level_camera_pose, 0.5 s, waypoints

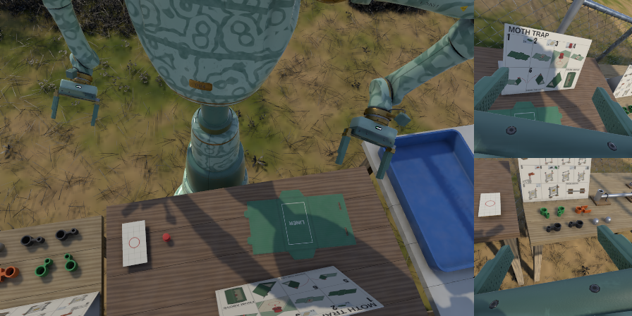R -504 931 642, -13 43 -89, -95 -32 -2, 110. L 361 740 385, -30 46 -84, -95 -23 21, 110. Base. Camera 1972, 5 88 48, 100 -5 0
R374733411487543411405468498110 L590685346470546416405477521110 B500500500

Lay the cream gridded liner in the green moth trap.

L590685347470546416405477521110 B516501486
